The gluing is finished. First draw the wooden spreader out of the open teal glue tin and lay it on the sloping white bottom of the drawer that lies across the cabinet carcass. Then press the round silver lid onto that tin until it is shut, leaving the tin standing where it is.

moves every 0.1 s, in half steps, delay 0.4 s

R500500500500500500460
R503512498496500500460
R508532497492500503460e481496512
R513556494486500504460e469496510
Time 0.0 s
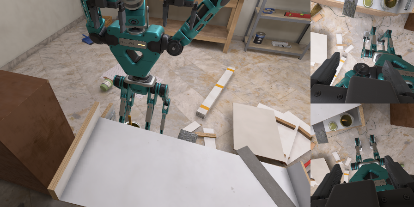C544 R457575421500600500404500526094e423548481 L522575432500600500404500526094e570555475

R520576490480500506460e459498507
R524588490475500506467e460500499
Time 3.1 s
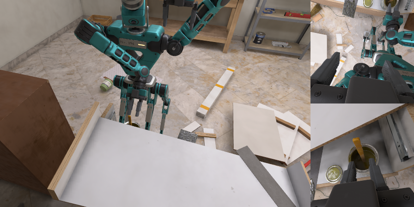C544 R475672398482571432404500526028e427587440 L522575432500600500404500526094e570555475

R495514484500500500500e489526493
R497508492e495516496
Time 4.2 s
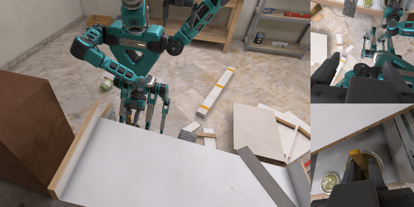C544 R472680389482571432404500527024e420602434 L522575432500600500404500526094e570555475

hold
R501478502500506500500
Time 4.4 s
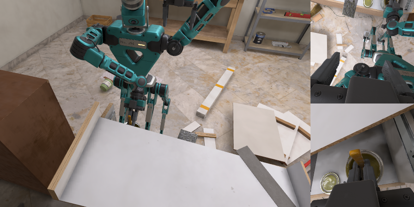C544 R472680389482571432404500527011e420602434 L522575432500600500404500526094e570555475

R501454502500512500500
R502428499500518500500
R502412499500524500500
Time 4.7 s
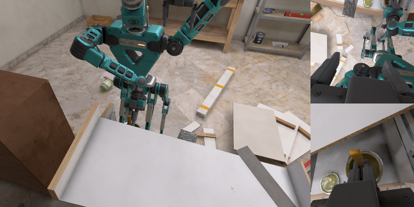C544 R472680389482571432404500527010e420601434 L522575432500600500404500526094e570555475

R503406501500528500500
R504410502501528497500
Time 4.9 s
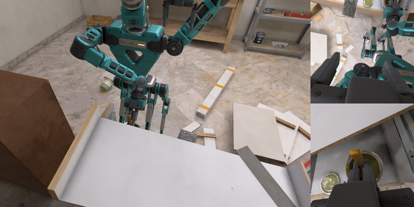C544 R472678390480571433404500528010e421601434 L522575432500600500404500526094e570555475

R504432500501528490500
R504454495501528483500
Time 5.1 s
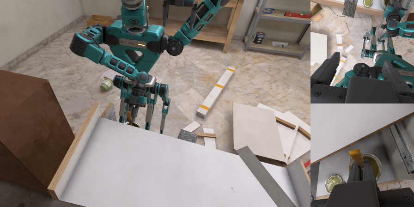C544 R473670390476571434406501534010e421597435 L522575432500600500404500526094e570555475

R506474494501526478500
R506484494501526476500
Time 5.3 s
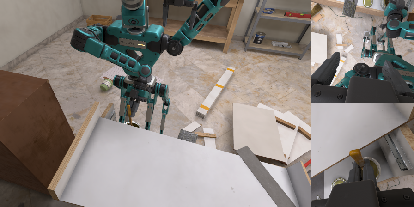C544 R473660390470571437410501544010e423592437 L522575432500600500404500526094e570555475

R506490494500524474500
R506490494502524473500
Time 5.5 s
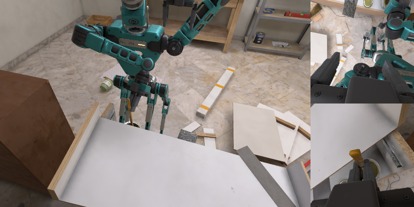C544 R473653390466572440414502551010e424590438 L522575432500600500404500526094e570555475

R506490494502524473500
R508490495500524474500
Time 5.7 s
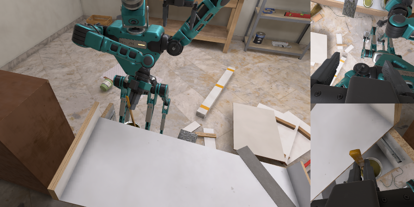C544 R474648389466576445422510562010e424589438 L522575432500600500404500526094e570555475

R508488495500526474500
R507488493503526475500
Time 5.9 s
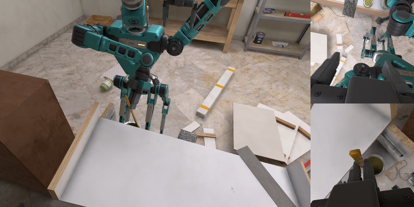C544 R475647389468580448430517569010e423590438 L522575432500600500404500526094e570555475

R507488493503524475500
R507490493500524474500
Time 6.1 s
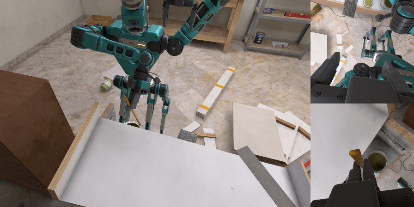C544 R475646388472583452438523575010e422591438 L522575432500600500404500526094e570555475

R508494490500524474500
R509498487500524474500
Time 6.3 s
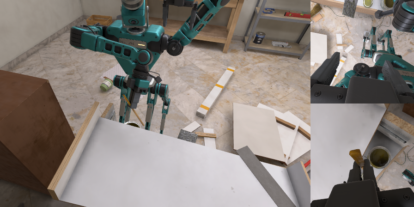C544 R476645387475585454446527580010e421591437 L522575432500600500404500526094e570555475

R511500484500526474500
R510506482503526475500
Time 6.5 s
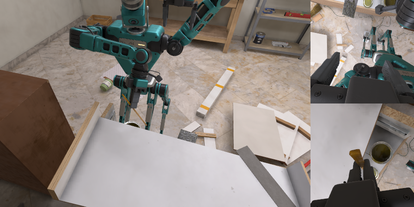C544 R477643386480588458460532586010e420592437 L522575432500600500404500526094e570555475

R511510479502524473500
R510514475500524474500
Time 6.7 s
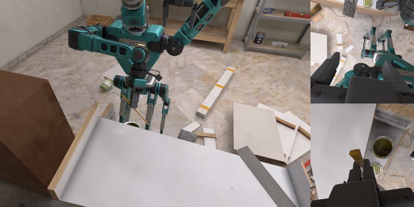C544 R478643386484590459468535588010e418593437 L522575432500600500404500526094e570555475

R511518472500524474500
R514524470500524474500
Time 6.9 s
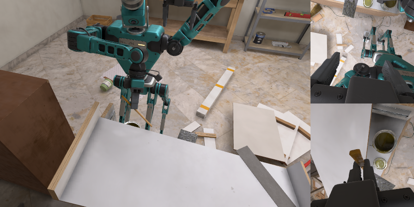C544 R479643384490592461484537591010e418594436 L522575432500600500404500526094e571555475

R512526467500526474500
R512526467500526474500
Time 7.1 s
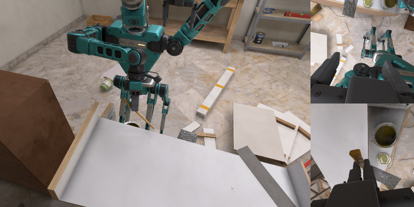C544 R480644382496593463496537593010e417596436 L522575432500600500404500526094e570555475

R512524467500524474500
R512524467501524476500
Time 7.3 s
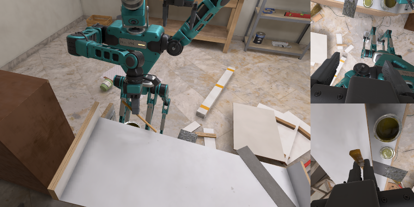C544 R482646379502593463509537593010e416599435 L522575432500600500404500526094e570555475

R512524467503524475500
R512524467502524473500
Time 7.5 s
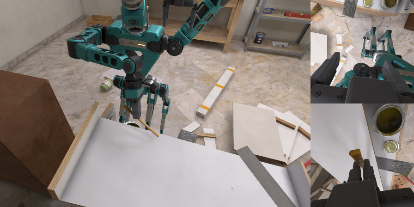C544 R483649375508593463522535591010e416602434 L522575432500600500404500526094e571555475

R510524468500524474500
R510524468499524475500
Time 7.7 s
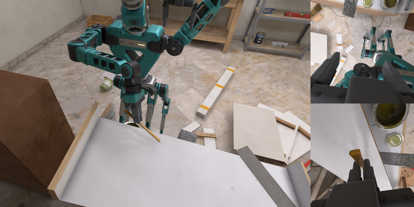C544 R484651371513592462533532589010e416605434 L522575432500600500404500526094e571555475

R510520470501522478500
R508516476500518481500
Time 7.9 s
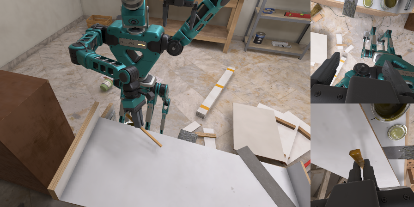C544 R486654368518591462544527585010e417608433 L522575432500600500404500526094e570555475

R506512482500512486500
R503508489499508491500
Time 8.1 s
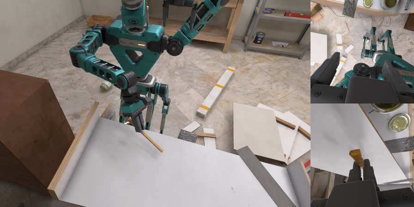C544 R487657364524589460555521581010e417612433 L522575432500600500404500526094e571555475

R501504494500504496500
hold
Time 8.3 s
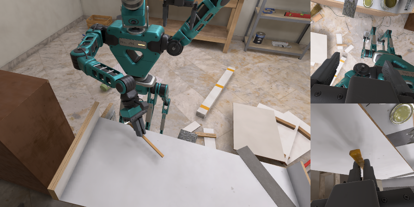C544 R488659361527587459561518577010e418614432 L522575432500600500404500526094e571555475

hold
hold
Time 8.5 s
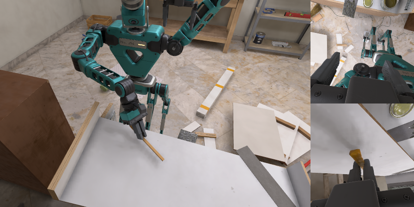C544 R489661358531585457568512573010e418616432 L522575432500600500404500526094e570555475

hold
hold
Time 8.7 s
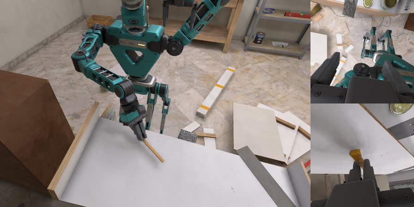C544 R489661358532584456569511571010e418617432 L522575432500600500404500526094e570555475

hold
hold
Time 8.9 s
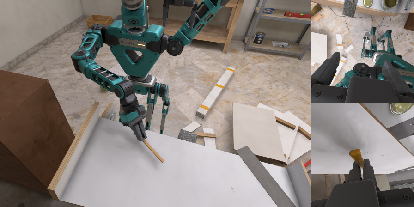C544 R489661358532584456569511571010e418617432 L522575432500600500404500526094e570555475

R498512501
R497524502500502500500
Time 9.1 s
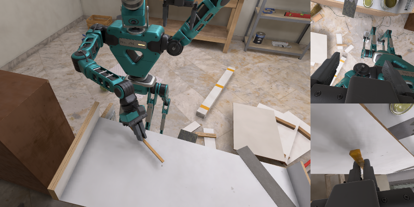C544 R489661358532584456569511571010e418617432 L522575432500600500404500526094e570555475

R494528501
R494522501501500502516
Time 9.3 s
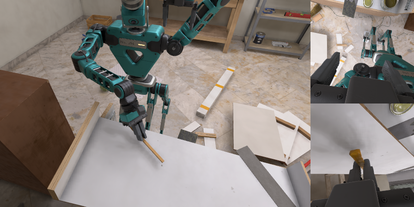C544 R489661358532584456569511571010e418617432 L522575432500600500404500526094e570555475

R497512502
R500504500
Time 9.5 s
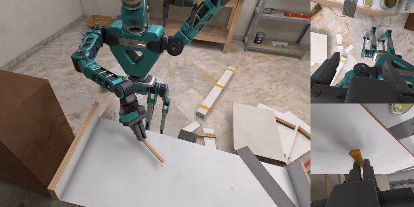C544 R489662358532584456569511571010e418617432 L522575432500600500404500526094e570555475

hold
hold
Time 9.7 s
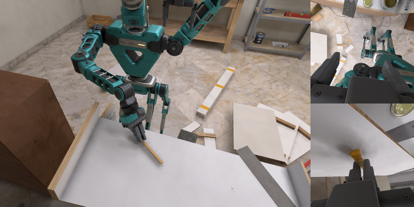C544 R488665358531584456570511571010e417619432 L522575432500600500404500526094e570555475

hold
hold
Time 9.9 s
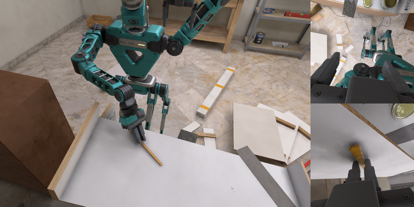C544 R488667358531585456570511571017e417619432 L522575432500600500404500526094e570555475

hold
hold
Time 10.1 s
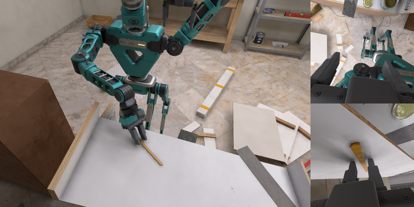C544 R488667358531585456570511571026e417619432 L522575432500600500404500526094e570555475

R503480501500500500514 L510520496e520516490
R507458503497498499540 L521542492498498501500e542532481
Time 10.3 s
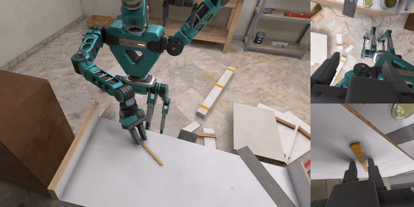C544 R488667358531585456570511571026e417619432 L522575432500600500404500526094e570555475

R503444512492488503540 L535564485496496500500e556546484
R494444525485480507540 L542580483494496501500e560556491
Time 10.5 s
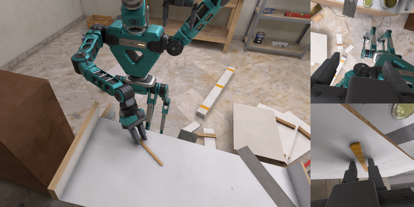C544 R488667358531585456570511571026e417619432 L522575432500600500404500526094e570555475

R488456533481476507540 L543588482494496501500e562564494
R486470537479474508540 L548592482496496500500
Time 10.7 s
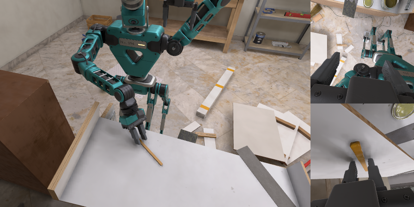C544 R488666358531585457570511571026e417619432 L523575432500600500404500526094e572557474

R484478538479474508540 L548592482496498500500
R483478541479472508533 L547592480494496501500e552584493
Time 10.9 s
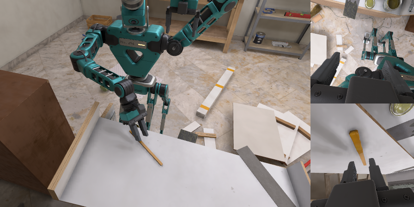C544 R488659359532584455567514573034e415616433 L527584430500600499403500525094e578561472

R483478541479472508500 L547592480494496499500e543576508
R483478541479474508500 L544592480494496499500e533564522
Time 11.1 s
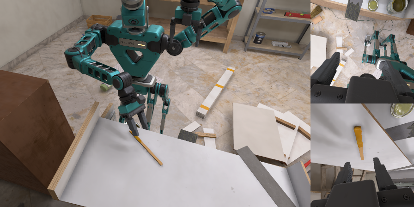C544 R488655362533582453561519577048e410613433 L530591429499600497403500524094e585568472

R483478541479474508500 L538594478496496500500e528562522
R483478541479472508500 L529596475494496501500e522558517
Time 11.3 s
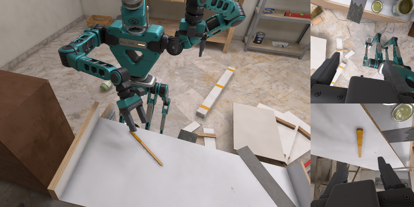C544 R485651367536578449551530581070e403611434 L537604426499600495403500522094e592578470

R485480540481472507500 L513598471493496500500e514538510
R483478541481472507500 L497598469493494500500e504518500
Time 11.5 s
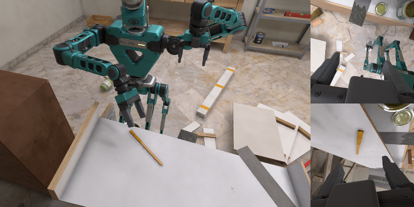C544 R483649372539575447541538583088e397610436 L542614424498600493402500521094e597586470

R483476541479474508500 L479594466494494501500e501526468
R483478541479474508500 L464590461494496501500e501546438
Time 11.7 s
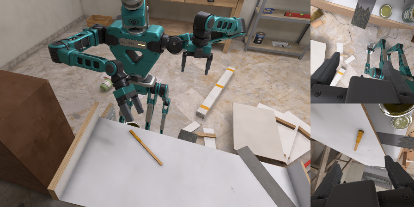C544 R482646376542572445531546583094e392609438 L546624422498600491402500519094e600593473

R485480540479472508500 L448582459493496500500
R485478540479472508500 L438572461493494500500
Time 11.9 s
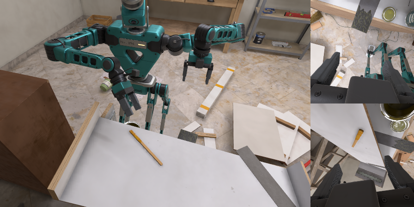C544 R480644381546569444521553582094e387608441 L548635418498599488402500518094e601598474

R483478541479474508500 L428566460
R484478543479474508500 L425562459496496500500e440644396
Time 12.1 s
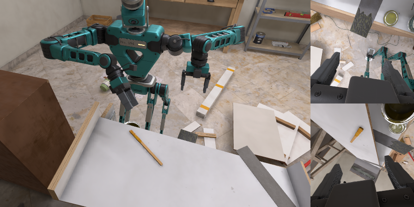C544 R478641386550565443511560579094e382607443 L546646415498599485401500516094e602601471

R483478541479472508500 L425562459494496501500e435606423
R484478543481472507500 L428566460494496501500
